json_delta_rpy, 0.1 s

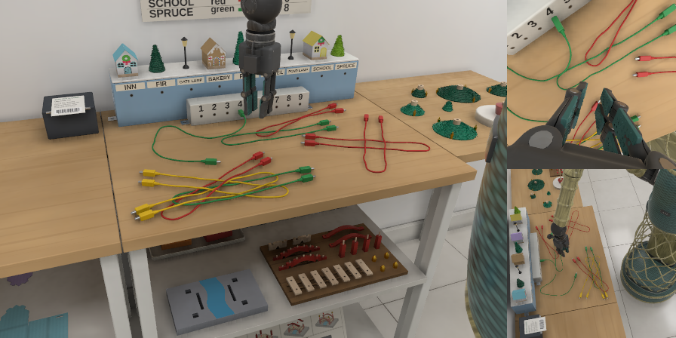R 665 -402 904, 0 0 -100, -100 -4 0, 26. Camera 226 452 1299, 40 -76 -51, -88 -48 2

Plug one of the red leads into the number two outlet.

{"arm": {"position": {"x": -9.0, "y": 9.0, "z": 0.4}, "rotation": {"roll": -0.3, "pitch": 0.4, "yaw": -5.2}}}
